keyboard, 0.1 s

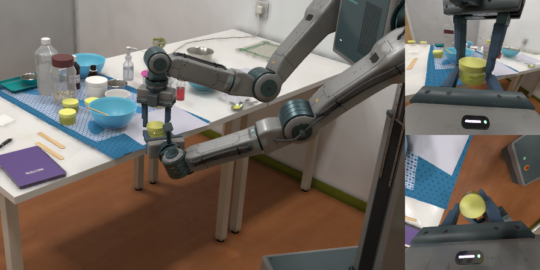R -97 755 1608, 1 100 0, 97 -1 -23, 59. L -97 786 1609, -35 1 94, 94 -2 35, 58. Camera 873, 3 44 90, 100 -6 0

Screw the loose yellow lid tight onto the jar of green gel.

R> x9 L> z28
